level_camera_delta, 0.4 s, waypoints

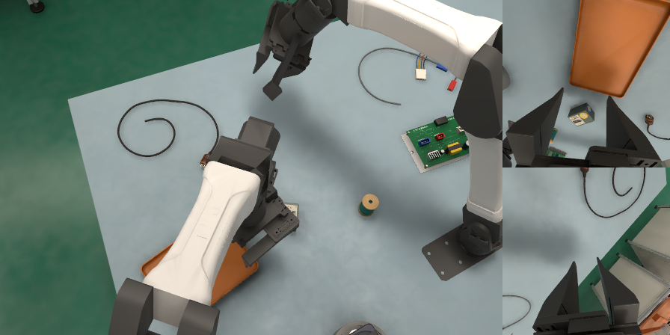R 35 766 515, -37 91 19, -89 -40 19, 36. L -21 816 210, 12 99 -6, -63 12 77, 75. Camera 1691, 1 92 40, 100 -1 0

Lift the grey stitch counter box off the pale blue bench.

R500500500 L558497555509553509500
